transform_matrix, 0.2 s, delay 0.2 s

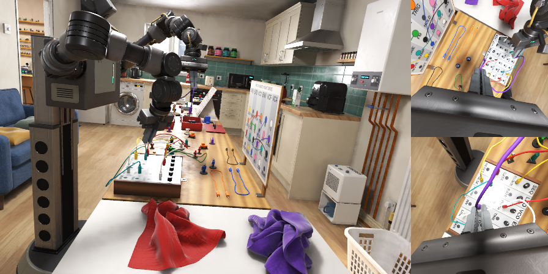R 435 -316 956, -35 32 -88, 67 75 0, 9. L 560 -132 1145, 17 -41 -89, -92 -39 0, 2. Base. Camera 710 -1260 1215, -7 97 -23, 99 10 10
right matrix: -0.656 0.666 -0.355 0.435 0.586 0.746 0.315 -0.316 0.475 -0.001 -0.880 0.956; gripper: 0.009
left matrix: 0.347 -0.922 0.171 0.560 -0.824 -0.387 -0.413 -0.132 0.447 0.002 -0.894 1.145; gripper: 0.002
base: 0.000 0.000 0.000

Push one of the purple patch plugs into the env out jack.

right matrix: -0.672 0.645 -0.365 0.431 0.567 0.764 0.307 -0.328 0.477 -0.001 -0.879 0.945; gripper: 0.000
left matrix: 0.309 -0.940 0.145 0.562 -0.849 -0.341 -0.403 -0.133 0.429 0.001 -0.903 1.128; gripper: 0.000
